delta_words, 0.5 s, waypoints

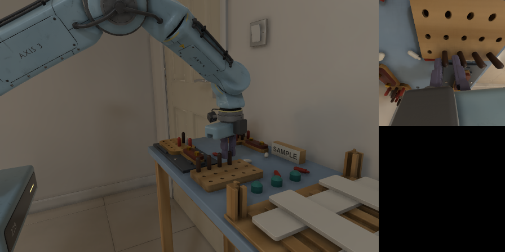R 104 225 627, 0 100 0, -77 0 -64, 18. Base. Camera 278, -1 23 97, 100 4 0

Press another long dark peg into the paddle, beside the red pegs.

R right 0 close 18 B500500500
